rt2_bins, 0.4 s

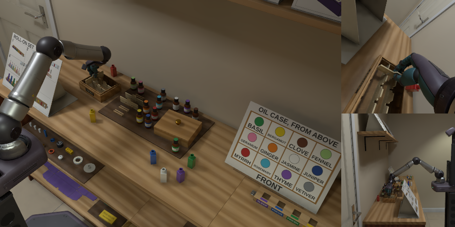R 684 203 79, 12 6 -99, 16 98 8, 0, tips 15 39 124, 23 53 125, 6 55 125, -11 43 56, -22 42 51. Base. Camera -330 -1042 1207, 60 43 -67, 59 -80 2

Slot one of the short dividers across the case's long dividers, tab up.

0 128 128 124 128 128 128 254 128 128 128 128 128 128 128 128 128 128 128 128 128 128 128 128 128 128
